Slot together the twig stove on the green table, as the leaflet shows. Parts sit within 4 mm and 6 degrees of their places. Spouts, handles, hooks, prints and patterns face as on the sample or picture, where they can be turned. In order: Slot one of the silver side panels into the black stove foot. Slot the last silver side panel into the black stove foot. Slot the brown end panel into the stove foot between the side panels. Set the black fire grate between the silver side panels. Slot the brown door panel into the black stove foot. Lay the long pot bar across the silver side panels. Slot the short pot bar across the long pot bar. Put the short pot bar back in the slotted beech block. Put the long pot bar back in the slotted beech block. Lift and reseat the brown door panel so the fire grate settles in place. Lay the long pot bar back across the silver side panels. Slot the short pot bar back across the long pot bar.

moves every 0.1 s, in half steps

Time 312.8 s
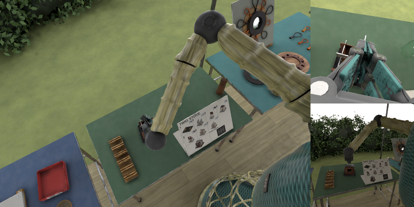C558 R467718356478568570596500529000e534612398

hold
hold
R495478487500490500500
R489460476500480500500
R485464464500472500500
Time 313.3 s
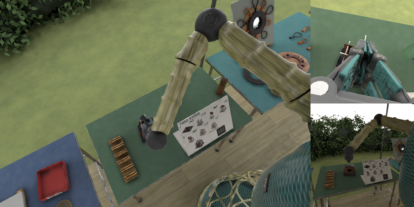C558 R466714353474568569593500536000e535608398

R482484457500466500500
R479500455500462500500
R481506455500462500500
R483508454500462500500
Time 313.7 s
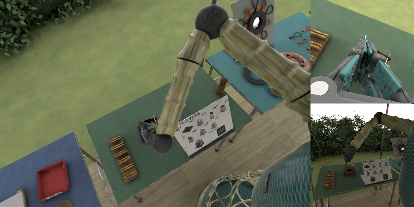C558 R462713344457568560581500559000e534605396

R484512456498460500500
R482516459498460500500
R482516459498462502500
R482516457500462502500
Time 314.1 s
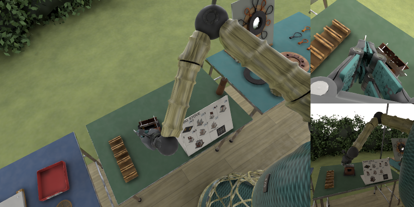C558 R458716335442568545561500579000e534605396

R482518457500462500500
R484518458500460500500
R484518458498460500500
R484520460498462500500
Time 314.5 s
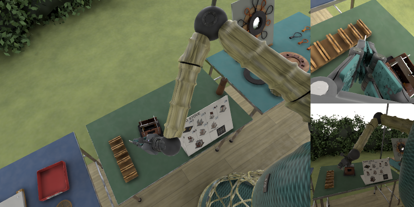C558 R454720325431568526536500593000e534606396

R484520460500462500500
R484520458500462500500
R484520458498460500500
R484520458498460500500
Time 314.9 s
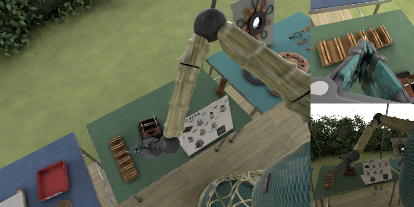C558 R451724316427568506509500600000e533608396

R484520460500462500500e495504497
R484520460500462500500e493504493
R484520460500462500500
R484522460498462500500
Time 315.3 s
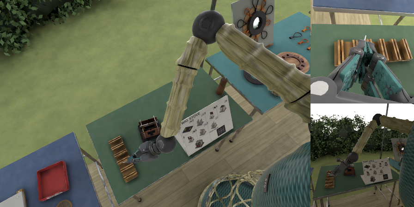C558 R448729307428568486480500598000e532610395

R484524460498462500500
R483532454500464498500
R483538454500468498500
R488540468500480500500
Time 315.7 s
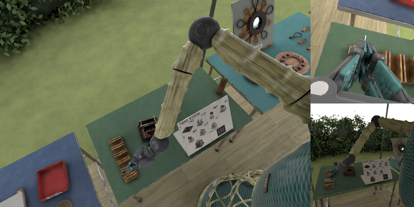C558 R444735298435568467456501590000e528615392

R494536489
R500522498
hold
hold
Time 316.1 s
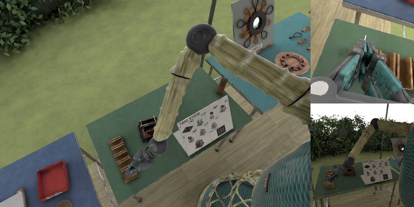C558 R444741297436568465453501588000e527620392

hold
R500502500
R500506500
R500508500
